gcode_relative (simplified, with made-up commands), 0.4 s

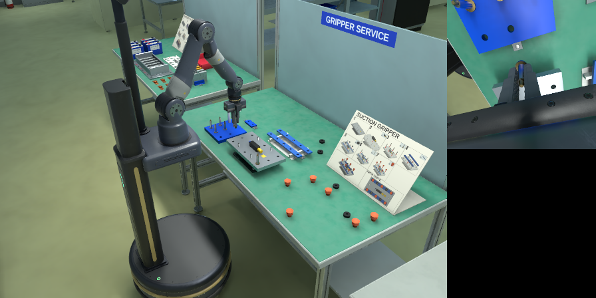R 427 53 125, 0 0 -100, 100 1 0, 11. Base. Camera -440 -1590 1140, 36 76 -54, 89 -46 -5

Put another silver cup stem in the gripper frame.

G91 G1 X14.0 Y-87.0 Z18.5 A0.0 B0.0 C0.0 S0.0
